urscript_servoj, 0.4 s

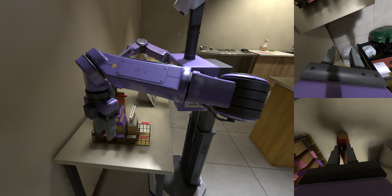R joints 115 33 60 98 -46 -85 -86, 512 -130 992, 0 1 -100, -23 -97 -1, 24. L joints 170 69 21 104 -29 -116 111, 440 421 1137, 1 0 -100, -78 62 0, 44. Torso joints 786. Base. Camera 330 764 1440, -5 -88 -47, -100 5 2
servoj([1.9996, 0.5772, 1.0428, 1.7070, -0.8062, -1.4879, -1.5001]) # right
rq_move(191) # right
servoj([2.9617, 1.2078, 0.3750, 1.8184, -0.5132, -2.0170, 1.9346]) # left
rq_move(135) # left
set_torso([0.786])
set_base([0.000, 0.000, 0.0000])

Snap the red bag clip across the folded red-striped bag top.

servoj([1.9993, 0.5763, 1.0426, 1.7061, -0.8072, -1.4872, -1.5002]) # right
rq_move(213) # right
set_base([0.000, 0.000, -0.0002])
